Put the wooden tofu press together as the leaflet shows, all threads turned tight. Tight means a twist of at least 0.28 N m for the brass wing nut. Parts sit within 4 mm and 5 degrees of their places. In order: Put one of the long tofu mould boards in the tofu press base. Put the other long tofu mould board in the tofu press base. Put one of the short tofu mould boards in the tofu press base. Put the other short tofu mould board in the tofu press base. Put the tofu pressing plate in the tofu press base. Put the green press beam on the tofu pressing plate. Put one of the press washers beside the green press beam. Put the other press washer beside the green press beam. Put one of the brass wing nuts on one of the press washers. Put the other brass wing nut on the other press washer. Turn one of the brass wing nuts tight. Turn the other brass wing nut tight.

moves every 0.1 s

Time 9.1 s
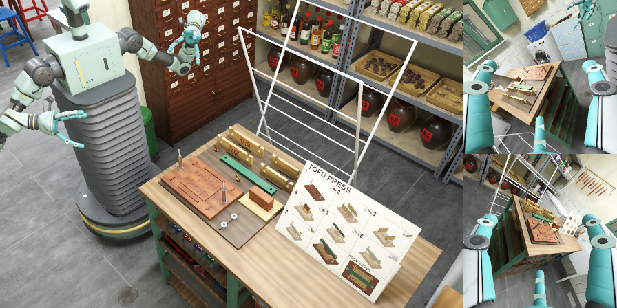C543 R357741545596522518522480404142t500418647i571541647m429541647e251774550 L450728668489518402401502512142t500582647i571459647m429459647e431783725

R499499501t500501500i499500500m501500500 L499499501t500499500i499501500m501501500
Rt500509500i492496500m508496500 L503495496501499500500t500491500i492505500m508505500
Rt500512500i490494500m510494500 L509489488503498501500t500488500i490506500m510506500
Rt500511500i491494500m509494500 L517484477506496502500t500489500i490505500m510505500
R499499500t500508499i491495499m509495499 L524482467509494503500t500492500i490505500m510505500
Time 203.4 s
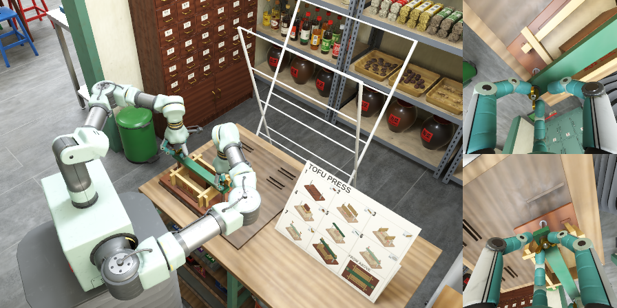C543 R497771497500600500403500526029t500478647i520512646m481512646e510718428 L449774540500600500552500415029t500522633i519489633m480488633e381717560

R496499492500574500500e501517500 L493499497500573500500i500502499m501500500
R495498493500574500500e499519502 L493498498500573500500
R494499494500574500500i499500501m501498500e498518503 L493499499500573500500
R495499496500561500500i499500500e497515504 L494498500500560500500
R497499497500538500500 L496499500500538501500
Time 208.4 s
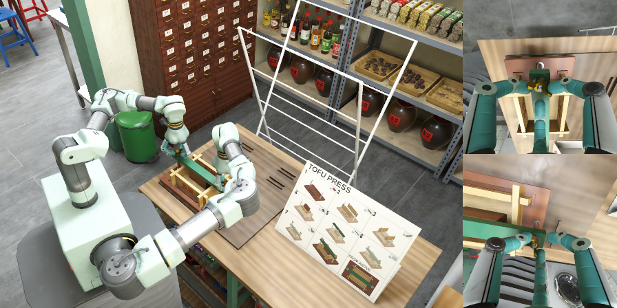C543 R497771497500600500537500407029t500477646i519511647m481512647e509707428 L449774540500600500537500593029t500523633i519488633m481489632e382725560

R497499492500574500500t500502500 L494499496500573500500t500499499
R496499492500574500500e504514498 L493499497500574500500i501502499
R495499493500574500500e503514499 L493499498500574500500t500499499e494494501
R494499495500574500500e502517500 L493498500500574500500
R493499496500573500500m499498499 L493498501500574500500t500499500
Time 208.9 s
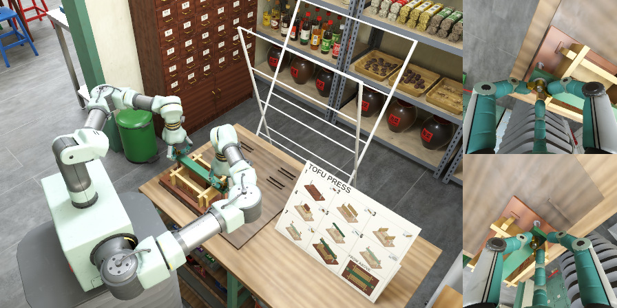C543 R495771495500600500437500422029t500478647i519511647m481512647e511712426 L446774540500600500599500514028t500522632i519489632m481489632e379721560

R493499498500573500500t500501499 L494498503500574500500
R493499499500573500500 L495499503500574500500
R493499501500574500500 L497498504500574500500
R493499502500574500500 L498498505500574500500i500502500
R494499503500574500500e494518510 L499498505500574500500
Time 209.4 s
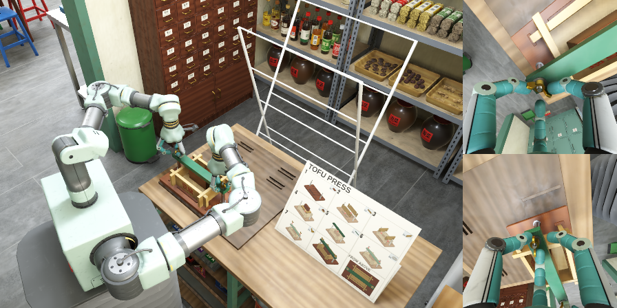C543 R493771496500600500401500516029t500478646i519511647m481511646e511718427 L444774542500600500560500420028t500522632i519489632m481489632e377717560

R496499504500574500500m500498500e494519508 L501498506500574500500
R497499504500574500500t500501500e493520509 L502499505500574500500
R498499505500573500500 L504499504500574500500
R499499504500570500500m499497500 L504499503500570500500i501502500
R500499503500550500500 L503498501500551500500
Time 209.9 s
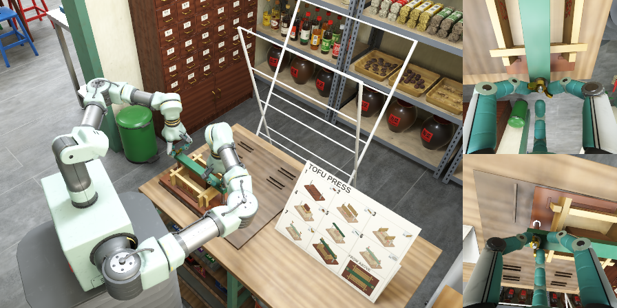C543 R492771498500600500455500589028t500478646i519511647m481511646e508725431 L445775544500600500471500404027t500522632i519489632m481489632e377714560

R500499501500528500500 L501498500
L500498499501510500500t500501500
hold
Li501501501
Lt500499500
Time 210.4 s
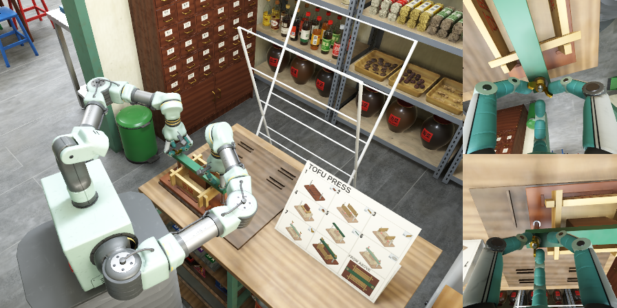C543 R492771499500600500478500597028t500478646i519511647m481511646e508727432 L446774545500600500449500414028t500523633i519489633m481489632e377713560

R500496497501487500500m499498501e502492498 L499496497500487500500
R499491495501465500500e504481496 L497491496500465500500i501501500
R500486493501444500500t500497500i503502500m496500500e505473495 L496486494500444499500t500503500i504499500m497498501
R500481491500431500500m496501500e504471494 L495482493500432499500
R501483492500427500500i502501500m498503499 L497483493500428500500i502498500
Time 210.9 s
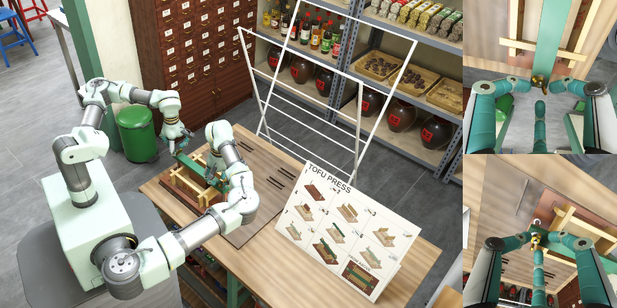C543 R492767497500600500425500567034t500476646i521512647m478510647e509719429 L445770543500600500507500400033t500525633i522489633m479488633e376713560

R502489495500427500500 L499490495500427500500m499499500
R502494498500427500500t500503499i496498498m506499498 L501494496500426500500t500497499i496500498m503501499
R503497500500427500500t500511496i486492494m516492494 L502498497500426500500t500493497i491504495m508504496
R502499499500426500500t500503499i496498499m503499499 L502499497500426500500t500497499i496502498m503502498
R502499499500426500500t500511496i486492494m512493494 L502499497500427500500t500494497i492505495m508505495
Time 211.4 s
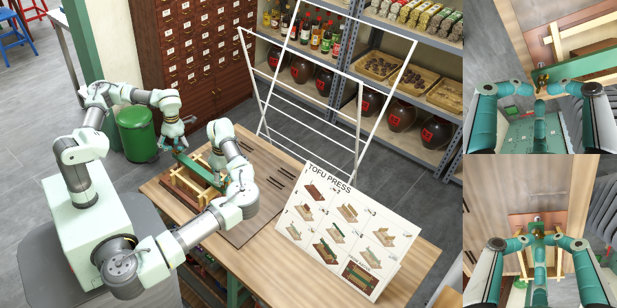C543 R493765497500600500405500468018t500482644i514508644m486508643e510711428 L445769542500600500590500457023t500520631i517491630m483490630e377716560

R502498499500426500500t500496502i506503503m494504503 L502498497500427500500t500502502i503498503m498499503
R503498499500427500500 L502498496500427500500m497498503
R503498499500427500500t500493503e498491500 L503498497500426500500
R502499499500427500500m496502502 L503499497500426500500i502499501
R502499499501426500500 L503499497501426500500
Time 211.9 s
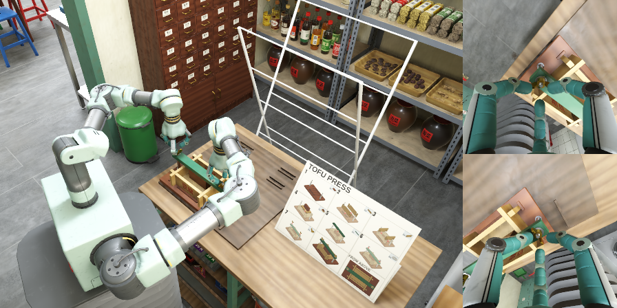C543 R494765497500600500481500402027t500478646i519511646m481511646e509705428 L447769542500600500582500557028t500522633i519489633m481489633e379720560

R502499499501426500500 L502499497500427500500
R503499499500426500500 L502498496500427500500
R503498499500427500500 L502498497500427500500
R503498499500427500500 L502498496500426500500
R502498499500427500500 L502499497501426500500
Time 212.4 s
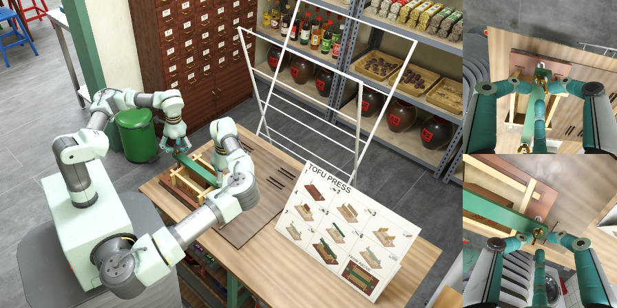C543 R495765497500600500568500427028t500478646i519511646m481511647e508701428 L447769541500600500502500600028t500522633i519489633m481489633e382725560

R502498499500426500500e497497503 L502499497500426500500
R503498499500426500500 L502499497500427500500
R503499499500426500500 L502498497500427500500
R503499499500427500500 L503498497500427500500
R502499499500427500500 L502499497500426500500
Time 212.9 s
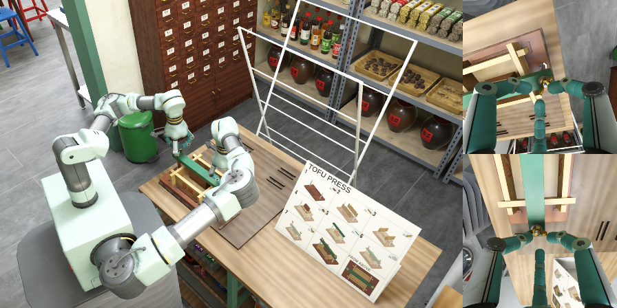C543 R497765498500600500594500534028t500478646i519511646m481511647e507698428 L449769540500600500409500542028t500522633i519489633m481489633e385731559

R501500499500427500500 L501501498500426500500
R500506499500439500500 L500507498500439500500
R499515498500461500500 L500515498500462500500e500514498
R499518497500495501500 L498517498500496500500e496507499
R499513495500529500500 L496512497500531500500
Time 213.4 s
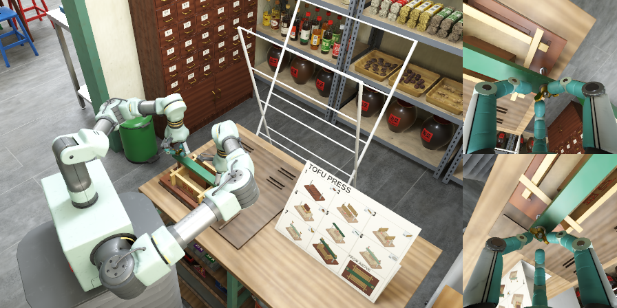C543 R497769498500600500557500582028t500478646i519511646m481511647e507699428 L449773540500600500402500480028t500522633i519489633m481489633e385737558

R498505493501554500500 L494505497500556500500
R496501492500567500500e505511497 L493500496500569500500
R495499493500571500500 L493499497500574500500
R494500494500572500500 L493499499500574500500
R493499496500572500500 L493499501500575500500
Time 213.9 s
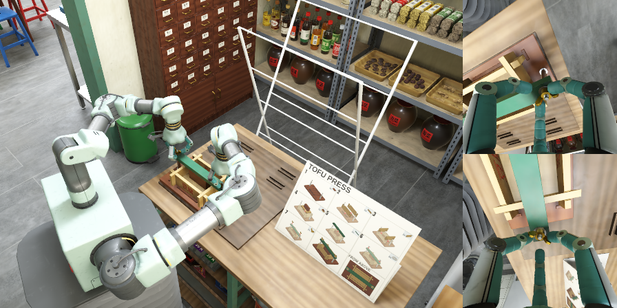C543 R496771495500600500600500509029t500479646i520511646m481511647e509703427 L447774539500600500424500565029t500522633i519489633m480489633e381731559

R493499497500572500500i498501500 L494499502500574500500
R493499498500572500500t500499501 L495499503500575500500
R493499499500572500500e501512502 L496499504500575500500
R494499501500572500500i498500500e500514504 L497499505500575500500m501500500
R494500502500572500500t500498500 L499499506500575500500
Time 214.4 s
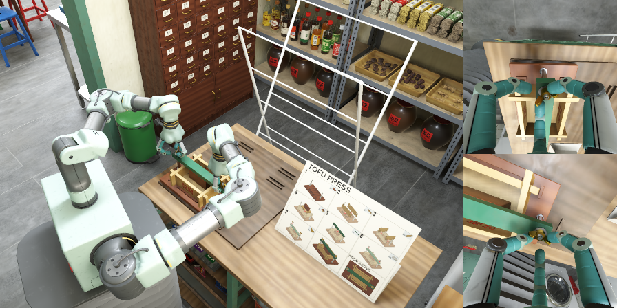C543 R493771495500600500551500414028t500478647i520511647m481511647e510706427 L444775542500600500531500595029t500522633i519489633m480489633e378726560

R495500503500572500500 L501499506500574500500m502500499
R496500504500572499500i498500500 L502499505500574500500m501500500
R497499505500572499500 L503499505500574500500
R499499505500572500500 L504499504500575500500
R500499505500572500500t500499501e496516509 L505499503500575500500t500501500
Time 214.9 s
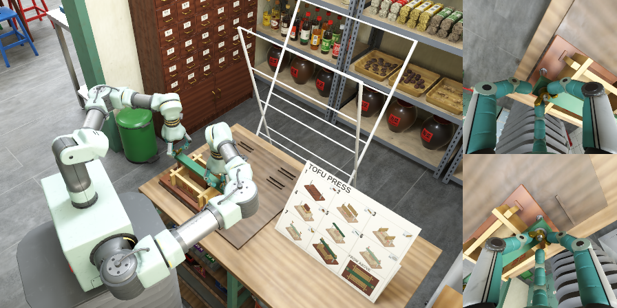C543 R492771498500600500453500412028t500478646i519511647m481511647e509710429 L445775544500600500598500519028t500522632i519489633m481489633e377721560

R501499505500572500500 L506499501500575500500
R502499504500571500500 L506498500500575500500m500500499
R504499504500572500500 L506498498500575500500
R505499503500572500500i499499499 L506498497500575500500
R505499502500572500500 L506498495500575500500
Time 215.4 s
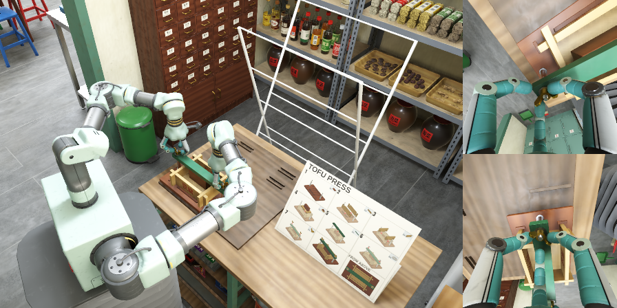C543 R493771500500600500400500495029t500478647i519512647m481511647e508716431 L448775545500600500564500423028t500522632i519489633m480489632e379717560

R505499500500572499500i499499499 L506498494500575500500t500501501
R506499499500571499500e498516503 L504499493500574500500
R505499498500559500500 L503499494500562499500m501501500
R503499498501538500500t500499500 L501499495500539499500
Ri498499499
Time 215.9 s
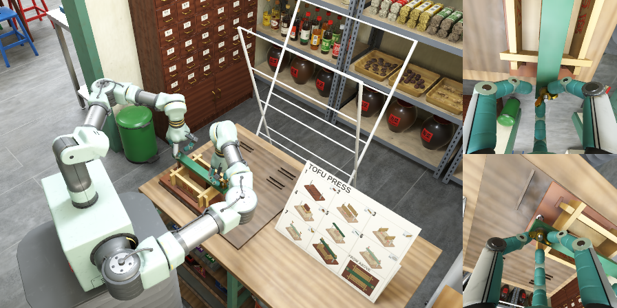C543 R495771500500600500429500570029t500478647i520511647m481511647e508722432 L450775543500600500483500401029t500522633i519489633m479489633e381714560

hold
Lm502500500
Lm503500500
R499498498500496500500 L499498499501496500500
R498494498500478500500i497499499 L499494501501479500500
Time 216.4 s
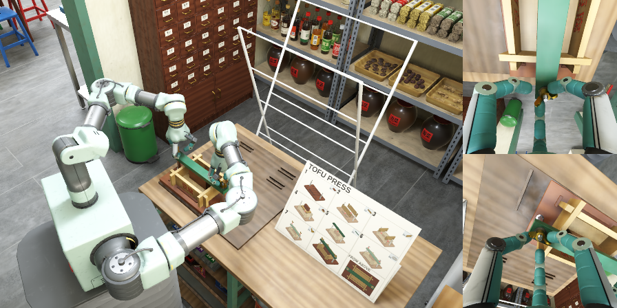C543 R495771500500600500429500570029t500477647i520511646m481511647e508722431 L450775543500600500484500401029t500523633i519489633m481489633e381714560

R496489498500457500500t500497499i500501499m497502500 L498489502500458500500t500503500i503498500m499499499
R494483498500441500500 L497483503500441500500
R493482498500434500500t500498500i503502501m498501500 L495481503500434500500i502499500m497499500
R495485498500433500500 L497485501500432500500
R499492498500432500500t500503500i500499501m502499500e498485500 L499492499500432500500t500498500m500501500
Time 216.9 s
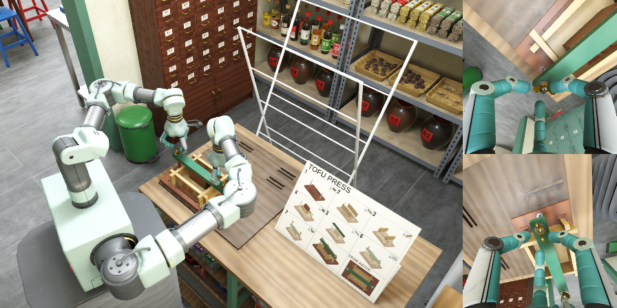C543 R493766500500600500400500494034t500474647i521512647m479512647e508713431 L448769545500600500562500422034t500525633i522488633m479488633e380715560

R502497499500432500500t500504499i495497498m506497498e498490500 L501496497500432500500t500495498i495503498m505503498
R503499499500432500500t500513495i483490492m517490492 L502498497500433500500t500497500i497501500m502501500
R503499499500432500500t500503499i496497498m504497498 L502498497500433500500t500496498i494503497m505503497
R502498499500432500500t500509497i490494495m510494495 L501499497500432500500t500501501i500500501m500500501
R501500499500432500500t500495503i509505504m491505504 L501500497500432500500t500501501m499499501
